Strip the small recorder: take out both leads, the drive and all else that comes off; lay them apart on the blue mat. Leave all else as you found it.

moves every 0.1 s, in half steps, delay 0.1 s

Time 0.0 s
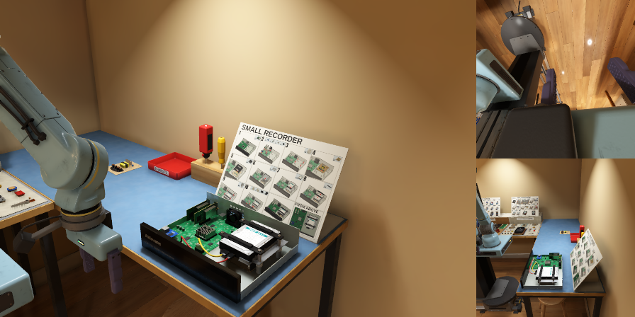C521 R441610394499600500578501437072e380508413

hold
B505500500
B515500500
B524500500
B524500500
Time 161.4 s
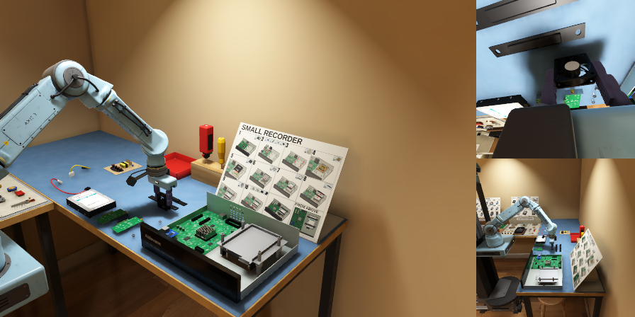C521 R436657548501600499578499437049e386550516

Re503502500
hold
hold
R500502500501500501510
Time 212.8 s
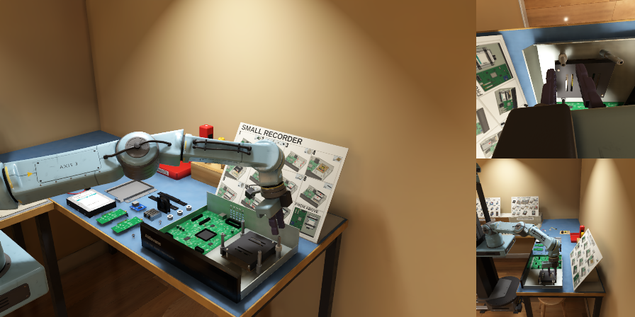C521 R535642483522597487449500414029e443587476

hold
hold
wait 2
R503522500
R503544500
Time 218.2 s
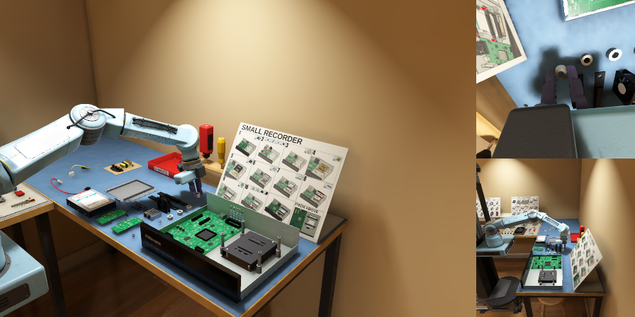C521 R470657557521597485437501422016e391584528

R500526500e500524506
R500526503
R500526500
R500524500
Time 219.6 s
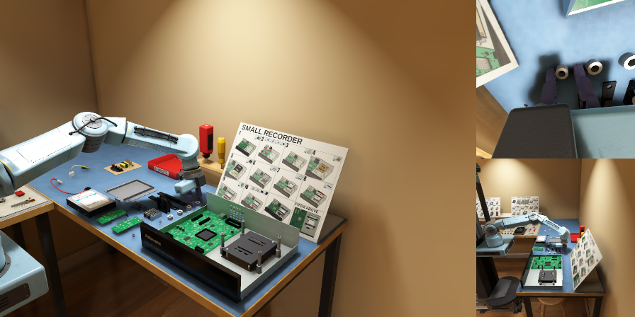C521 R470664558520597485437501422026e392589528

R503462503
R501430501
R500414497500502500487
R509420477504510501500
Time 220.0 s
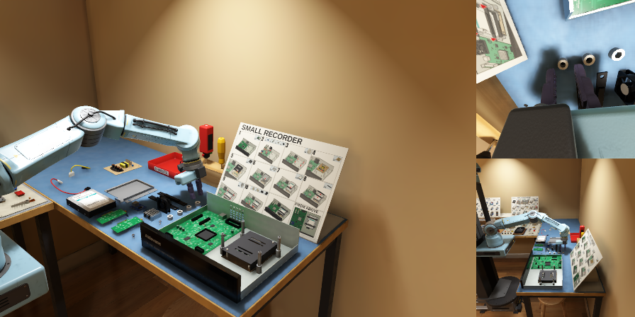C521 R470651558521597485437501423027e391581527

R516440456510518502500
R525460437516526502500
R528476428518530502500
R532488424518532502500
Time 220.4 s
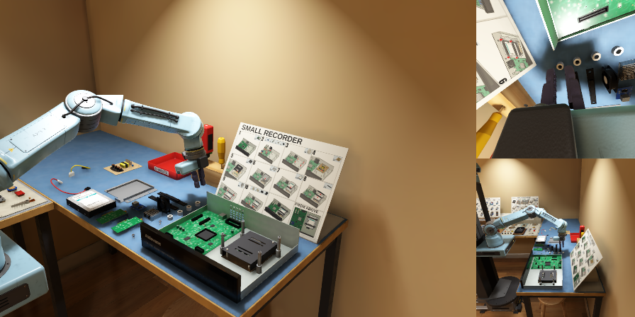C521 R474642548518598490426507433014e391572524

R531492425518532502500e521472479
R529494424520534503500
R529496424520532503500
R532496421518532502500
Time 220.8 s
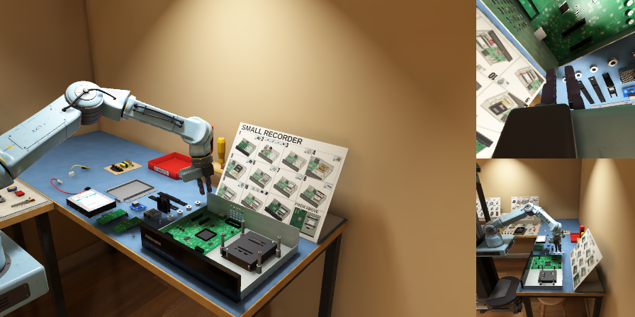C521 R481640531515599501412514455014e396565519

R532496424518532502500
R531498425520532503500
R531498425520532503500
R531496423517532503500e536488465
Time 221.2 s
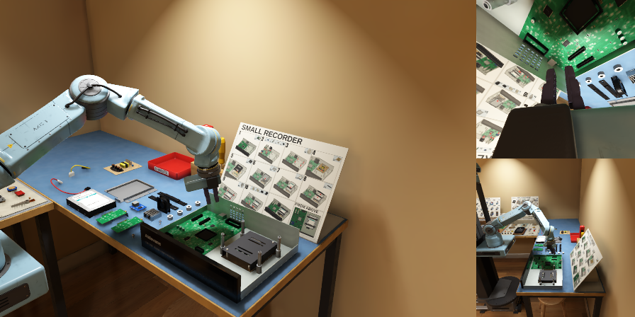C521 R488640513515598513403517483014e406558510

R531496423518532502500e537490464
R532496424520532503500e539490459
R534496423520532503500
R534498423518532502500
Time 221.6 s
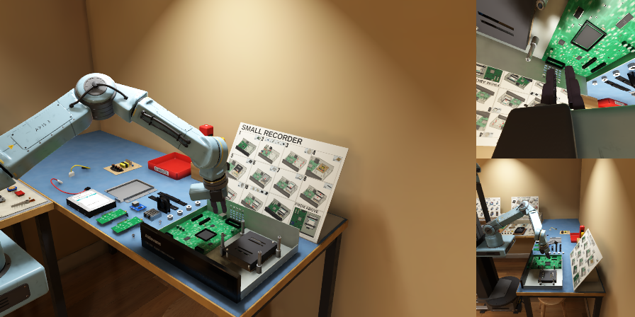C521 R495639496517596523402515509014e414556501

R532496424518532502500
R531496425520532503500
R531496423520534503500
R532498421518532502500
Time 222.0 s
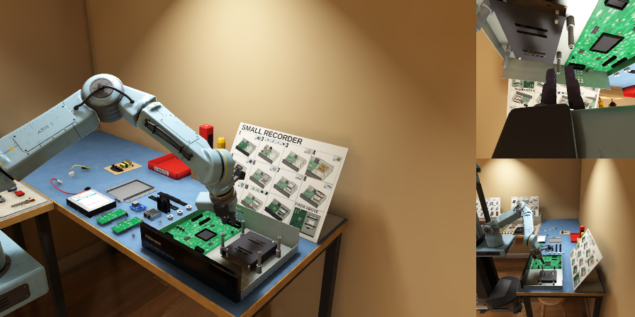C521 R501638481521593530406511532014e421555493

R534500423518532502500
R534506423520532500500
R532510427518530502500e537518455
R523518444513524502500
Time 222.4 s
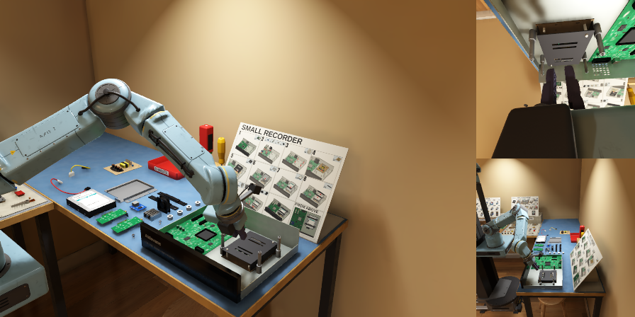C521 R509639463529588538418503557014e431557479

R516524465508516500500
R506516483506508500500
hold
hold
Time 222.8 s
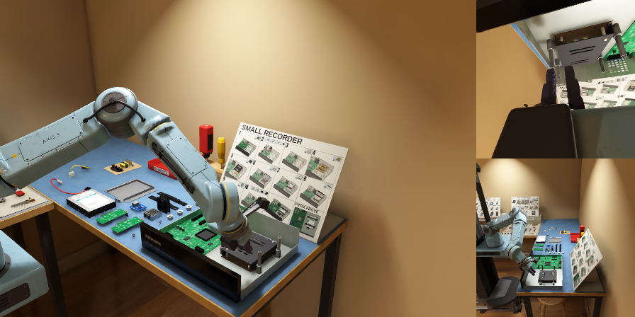C521 R511642458532586539423500563014e434560477

R500500500
hold
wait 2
R500522500
R501544501
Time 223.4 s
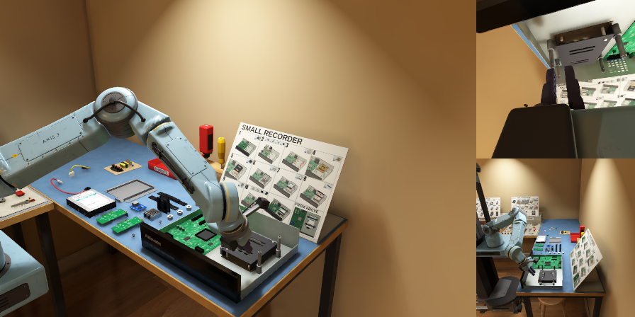C521 R511642458532586539423500563014e434560476

R503558503
R504558504500498500500
R507552510
R511542514
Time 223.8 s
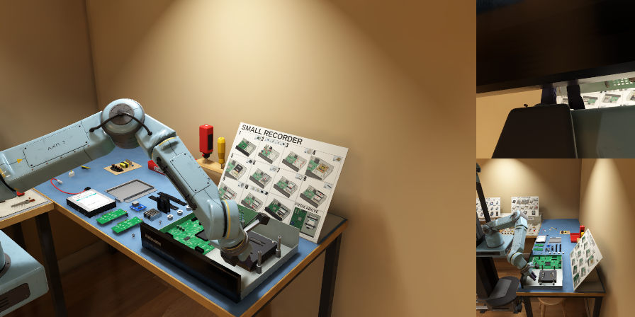C521 R512655458531586539422500563014e437567476

R510530516
R506522511
R501510507
R499504504
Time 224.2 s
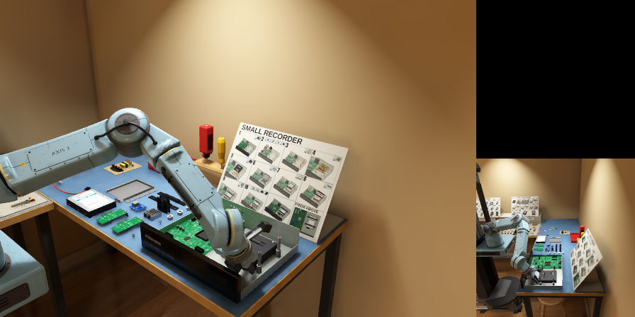C521 R514661461531586539422500563014e439573477

hold
R500500503500500500487
hold
hold
